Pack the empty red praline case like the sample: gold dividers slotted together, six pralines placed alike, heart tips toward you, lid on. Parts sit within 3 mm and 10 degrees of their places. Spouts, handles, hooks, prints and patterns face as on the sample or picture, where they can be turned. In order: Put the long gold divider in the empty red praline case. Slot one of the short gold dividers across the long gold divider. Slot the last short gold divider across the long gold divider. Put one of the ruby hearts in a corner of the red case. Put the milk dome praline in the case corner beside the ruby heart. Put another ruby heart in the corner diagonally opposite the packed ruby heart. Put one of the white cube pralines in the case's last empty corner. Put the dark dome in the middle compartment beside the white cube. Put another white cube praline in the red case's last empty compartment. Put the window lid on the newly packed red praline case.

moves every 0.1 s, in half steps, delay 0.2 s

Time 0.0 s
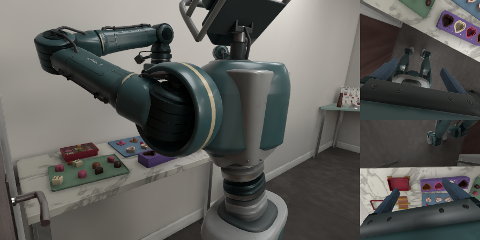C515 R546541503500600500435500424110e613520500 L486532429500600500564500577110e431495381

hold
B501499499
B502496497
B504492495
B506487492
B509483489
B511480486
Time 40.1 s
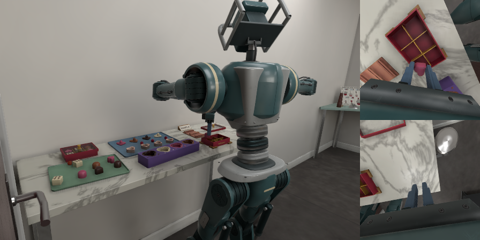C515 R614583593500600500579501561013e677526552 L547596549501600500482500402029e481533513

L500502500
L499514498498498501500
L500526500e503506500
L500530500
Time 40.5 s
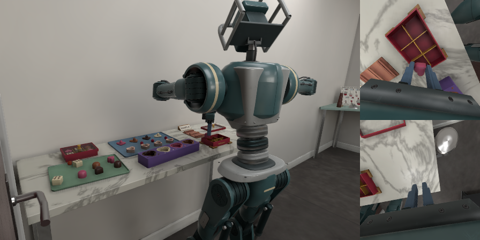C515 R614583593500600500579501561013e677526552 L547596549500600501482501402029e481533513

L500528500
L502520499
L502512499500500500503
L500504500
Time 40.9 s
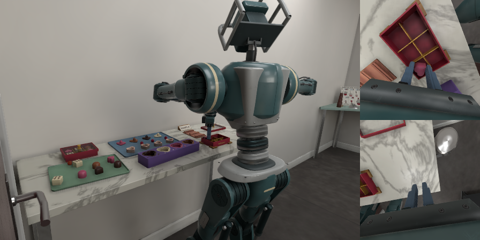C515 R614583593500600500579501561013e677526552 L547602549500600500483500401029e482535513

L500500500
L507490500
L516480498
L513470498
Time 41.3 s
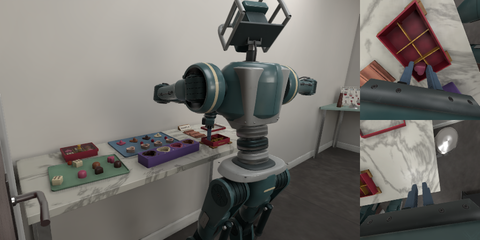C515 R614583593500600500579501561013e677526552 L547603549500600500483500401032e482536513

L499464498500498500500
L468468486500492500500
L440478474500484500506
L417490463500478500500
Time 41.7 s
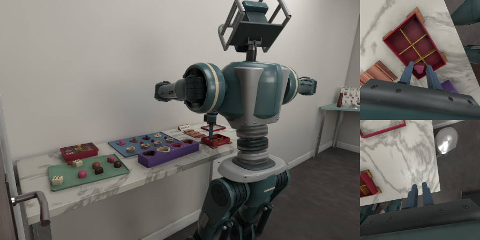C515 R614583593500600500579501561013e677526552 L549598549499600500483500401032e483533514

L407498458500476500500e417490439
L402502455500474500500e419488430
L403502453499474498500
L406500454497476500500
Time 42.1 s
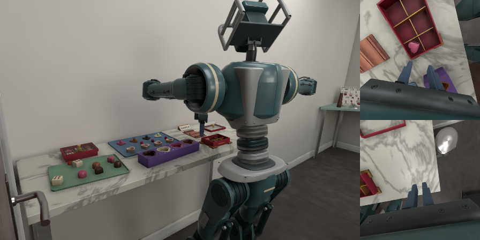C515 R614583593499600500579501561013e677526552 L532595542500600501498501400038e468531504

L405500452498476501500
L405500450498474501500
L406500447500474500500
L409500447500474500500
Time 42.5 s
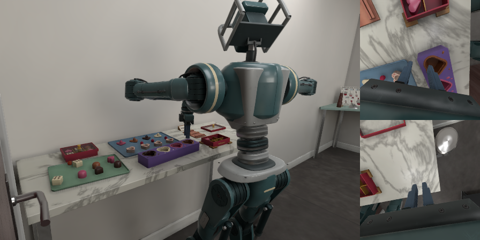C515 R614583593499600500579501561013e677526552 L511595532500600500517500401038e452529486

L407500448500474500500e469486397
L409500447498476501500e475480400
L411500443498476501500
L411500443500474500500
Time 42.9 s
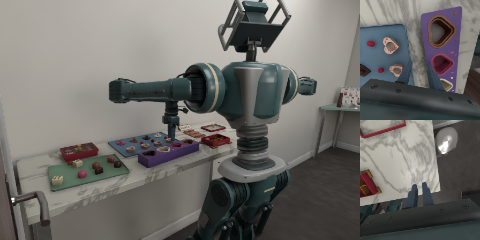C515 R614583593499600500579501561013e677525552 L491595520501600501536500407038e442528463

L411500443500474500500
L411502440498474501500
L413500439498474501500
L412500438500474503500
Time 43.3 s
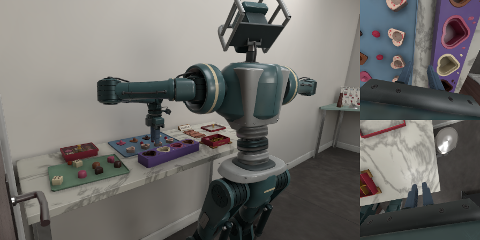C515 R614583593499600500579501561013e677526552 L471595508501600501553500415038e440525440

L412500435501474502500
L415500435500476500500
L416500434500476500500
L418502433498474501500
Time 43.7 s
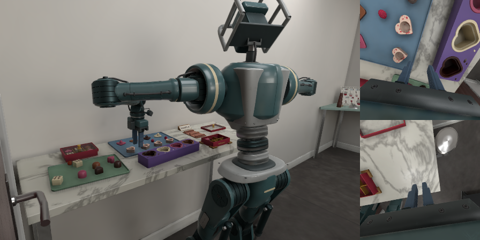C515 R614583593499600500579501561013e677526552 L452595495500600501569501427038e444524421

L417504431498474501500
L420508432500474500500
L424512434500476500500
L435514443498480501500
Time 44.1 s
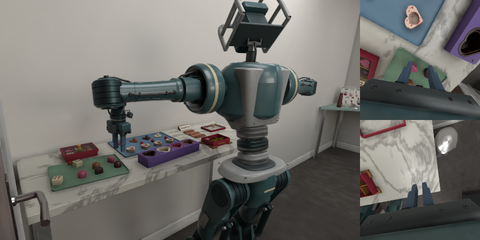C515 R614583593499600500579501561013e677526552 L434595480500600501581500441038e450522408

L446514452498484501500
L465510468500488500500
L479506481
L489502491
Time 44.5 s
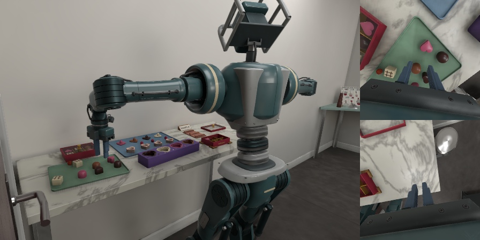C515 R614583593500600500579501561013e677526552 L419598468500600501589500455038e453521404

L498502497498498501500
hold
L501500502500500500500
hold
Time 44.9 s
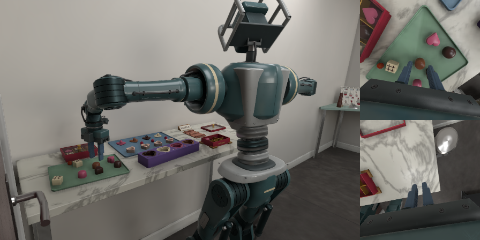C515 R614583593500600500579501561013e677526552 L416599465500600501591500458038e453521403

hold
L500508500
L500516500
L499524498
L499526498
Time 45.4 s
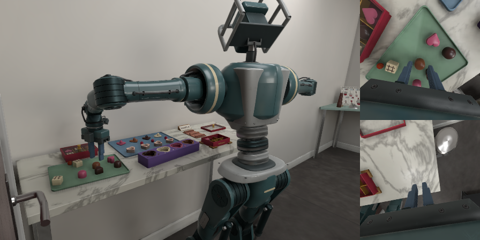C515 R614583593500600500579501561013e677526552 L416599466500600501591500458038e453521403

L500522500
L500514500
L502508499
hold
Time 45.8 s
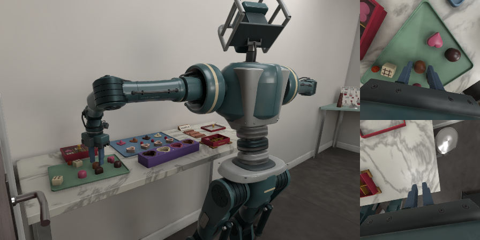C515 R614583593500600500579501561013e677526552 L416605466500600501591500458038e452521405

hold
L500500500500500500497
L498500501500500500496
hold
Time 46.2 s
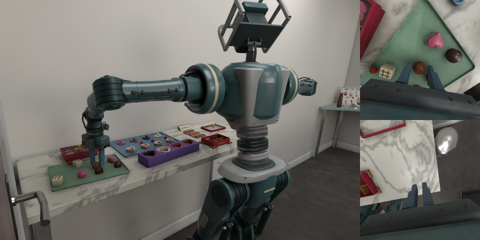C515 R614583593500600500579501561013e677526552 L416606465500600501591500458038e452521405

L500500500500502500497
hold
L500498500500500500497
hold
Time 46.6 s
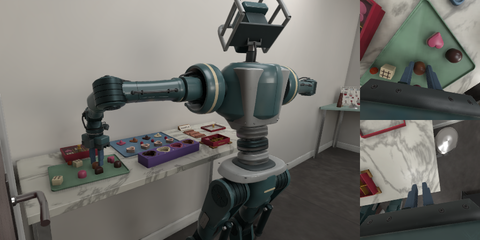C515 R614583593500600500579501561013e677526552 L416606465500600501590500457032e452521405

L500500500
L500498500500500500496
L500482500500500500509
L503462505
L521452522500498500497
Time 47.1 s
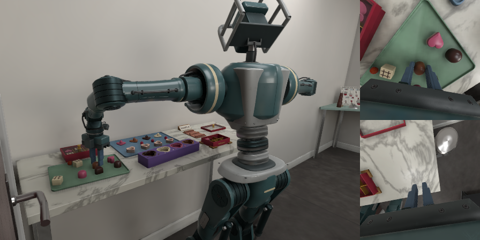C515 R614583593500600500579501561013e677526552 L416605465500600501590500457029e452521405

L542454542500496500509
L560462560500494500509
L573474571500494500500
L580484575500494500497
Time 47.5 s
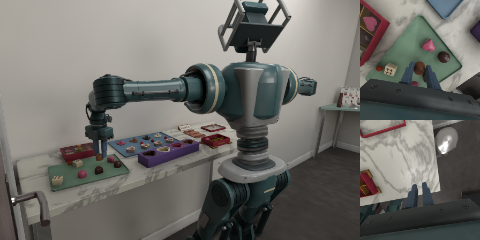C515 R614583593500600500579501561013e677526552 L421596470500600501591500459029e452521404

L581490573502494499496
L583496571502494499509e472504554
L584500570499494498500e470502565
L589500570499494498497e471502572
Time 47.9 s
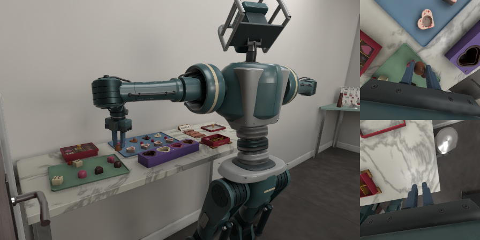C515 R614583593500600500579501561013e677526552 L438592485500600501593501463028e448522411

L589500567502494499500e477506578
L590500564502494499500
L591500563500492500509
L593500562500492500500
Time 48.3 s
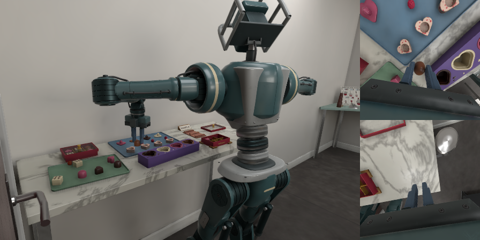C515 R614583593500600500579501561013e677526552 L456592500500600501594500467028e443523427

L595500558502494499500
L595500555502494499500e505506604
L599500553500494500509
L596500549499494498509
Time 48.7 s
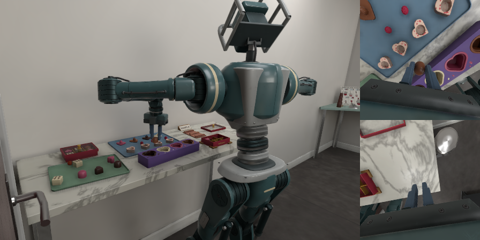C515 R614583593500600500579500561013e677526552 L477592513500600500596501472028e440525447

L600500547500492497500
L601500546502492499509
L601500541500494500500e545508601
L602500540500494500500e552506598
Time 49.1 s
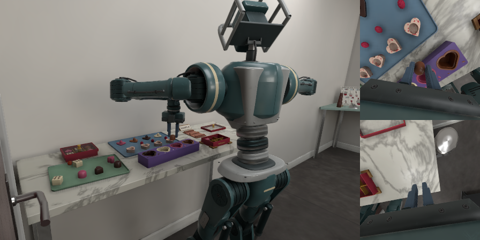C515 R614583593500600500579500561013e677526552 L498592524500600500597500477028e445528471

L601500539502494499509e562510591
L604500536502494499500e567512585
L606500535500494500500e578514582
L606500532500494500500e583510576
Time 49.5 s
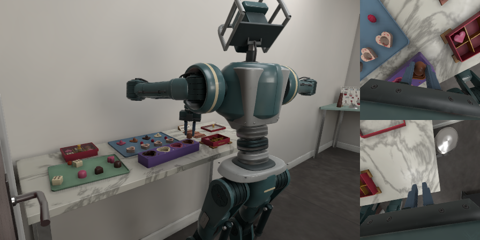C515 R614583593500600500579500561013e677526552 L520592532499600500598501481028e457530493

L601502529502494499500e582506564
L584508521502494499500
L562516515
L536522509
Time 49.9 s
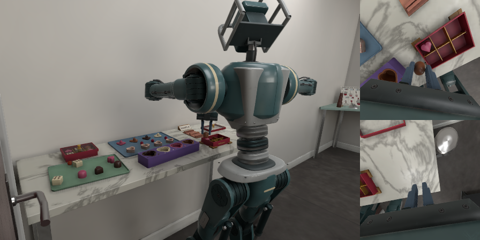C515 R614583593500600500579500561013e677526552 L543592539499600500599501486028e474532509

L512522504
L500514500
hold
hold
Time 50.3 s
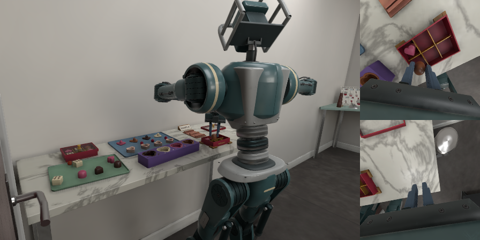C515 R614583593500600500579501561013e677526552 L552596541500600500599500488028e482535513

hold
L500512500
L498524501
L498526501
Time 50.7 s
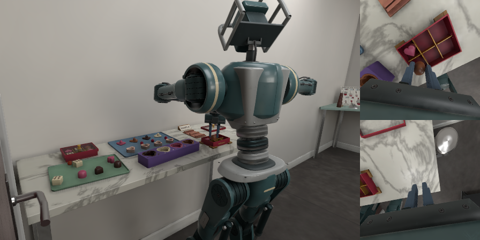C515 R614583593500600500579501561013e677526552 L552597541500600500599500487028e482535513

L498524501
L499518498
L500510500500500500510
L500504500500498500505
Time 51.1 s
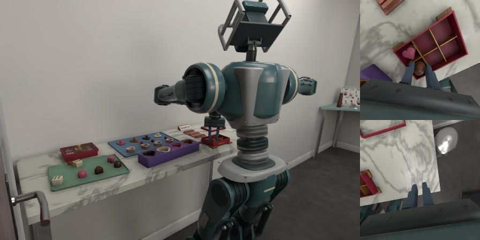C515 R614583593500600500579501561013e677526552 L552603541500600500599500488028e483538513

hold
hold
L500500500
hold
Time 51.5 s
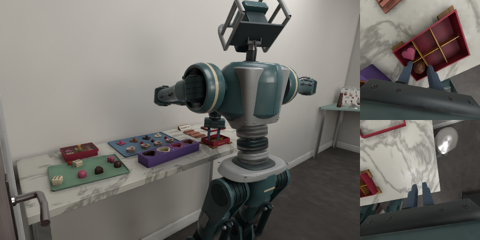C515 R614583593500600500579501561013e677526552 L552604541500600500599500488038e483539512

L501498502
L501490509
L502482516
L502470513
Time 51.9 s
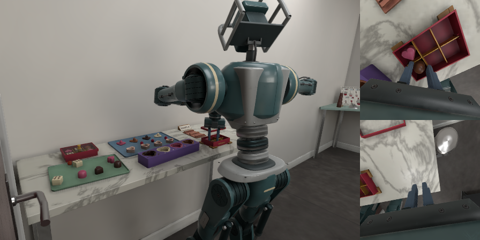C515 R614583593500600500579501561013e677526552 L552603541500600500599500488033e483539512

L495464503
L466468490500498500500
L432480477500494500505
L409490469500492500500e420484449
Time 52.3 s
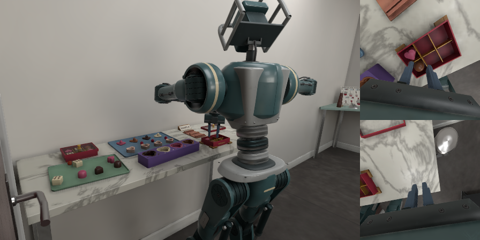C515 R614583593499600500579501561013e677526552 L551597543500600500599500488033e483536513

L399498464500492500500e416486437
L396500461500492500500e418492426
L395502459498490501500e423490420
L394500458497490500500
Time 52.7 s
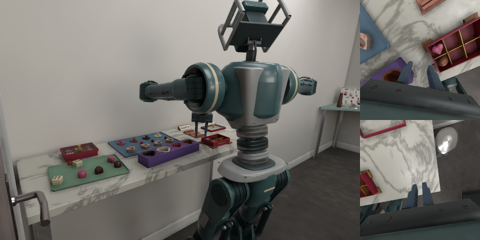C515 R614583593499600500579501561013e677526552 L531595537500600501600500494038e467533503

L395500456500490500500
L399500454500490500500
L400502453498492501500
L399502451498492501500
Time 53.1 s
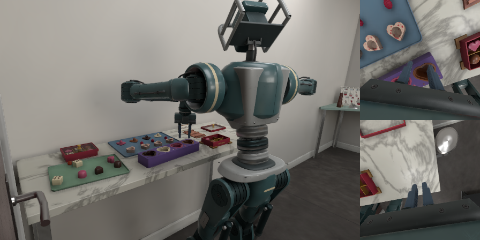C515 R614583593499600500579501561013e677526552 L508595528500600501600500502038e451531483

L400500449498490501500e470484392
L401500447500490500500e480480392
L401500447500490500500
L402500445498490501500
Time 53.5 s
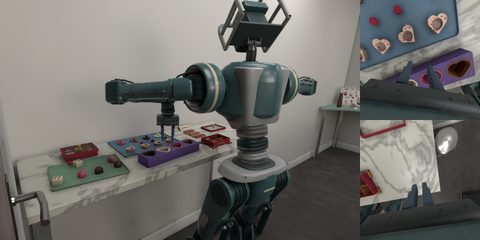C515 R614583593499600500579501561013e677526552 L486595517500600500600500509038e442528460

L402500442498490501500
L404500441501490502500
L407500438501490502500
L408500436498490501500
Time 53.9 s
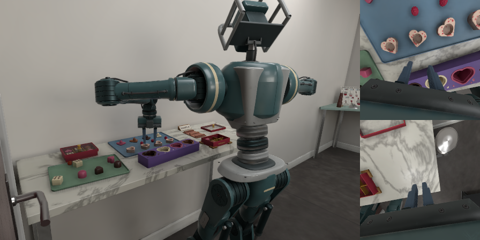C515 R614583593499600500579501561013e677526552 L465595505501600501599499516038e441525437

L408504436498492501500
L410508436500492500500
L413510437500490500500
L424514441498492501500
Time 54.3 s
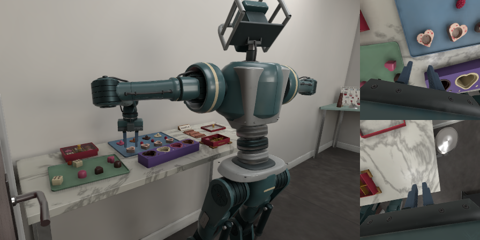C515 R614583593499600500579501561013e677526552 L444596491500600501597500522038e445523419

L441514451498494501500
L460510467
L473506480500496500500
L489504491
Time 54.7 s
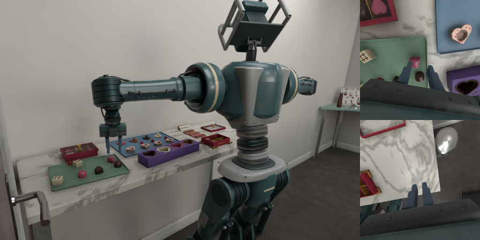C515 R614583593500600500579501561013e677526552 L429598480500600501596499528038e449521410

hold
hold
hold
L500512500501502502500
L500524500
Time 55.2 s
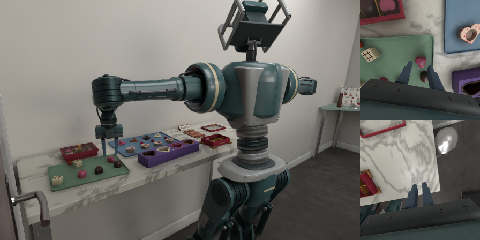C515 R614583593500600500579501561013e677526552 L427599478501600501596499529038e449521409

L500526500
L500522500
L500514500
hold
